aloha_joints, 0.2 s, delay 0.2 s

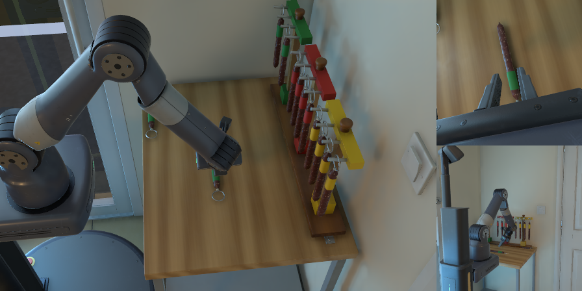R joints 7 51 91 44 52 49, 507 67 78, 1 56 -83, 100 2 2, 29. Torso joints 536. Base. Camera 412 -746 1078, 8 65 -75, 99 -11 1
[0.130, 0.884, 1.586, 0.775, 0.916, 0.851, 0.26, 0.536, 0.000, 0.000, 0.000]

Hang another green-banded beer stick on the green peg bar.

[0.145, 0.924, 1.575, 0.793, 0.923, 0.839, 0.26, 0.536, 0.000, 0.000, 0.000]
